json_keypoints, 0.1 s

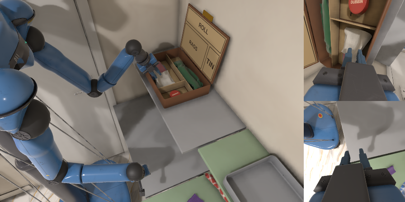R 355 -236 121, 17 27 -95, 98 0 18, 31. L 591 115 450, 47 0 -88, -88 0 -47, 18. Base. Camera 303 -669 1196, 20 63 -75, 93 -36 -5
{"right": {"points": [334.8, -268.5, 235.1, 330.2, -235.8, 117.0, 380.2, -235.8, 126.0]}, "left": {"points": [534.0, 115.2, 555.7, 574.3, 115.3, 441.1, 607.7, 115.4, 459.1]}, "base": [0.0, 0.0, 0.000]}

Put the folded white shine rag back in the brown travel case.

{"right": {"points": [334.6, -268.5, 235.2, 330.1, -235.8, 117.0, 380.1, -235.8, 126.0]}, "left": {"points": [527.2, 116.7, 565.1, 571.4, 116.5, 452.0, 604.2, 116.3, 471.2]}, "base": [-0.1, 0.0, 0.000]}
